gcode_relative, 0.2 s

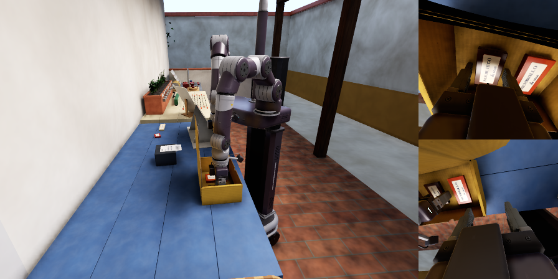R 301 108 928, 1 1 -100, -45 -89 -1, 72. L 403 271 796, 0 -1 -100, -45 -89 1, 69. Base. Camera 851 878 1344, -50 -77 -39, -83 55 -1

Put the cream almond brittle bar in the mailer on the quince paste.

T1 G91 G1 X-4.8 Y-23.7 Z8.0 A-0.1 B0.1 C3.0 S72.3
T2 G91 G1 X0.6 Y-0.2 Z21.6 A-0.1 B0.0 C0.0 S69.1
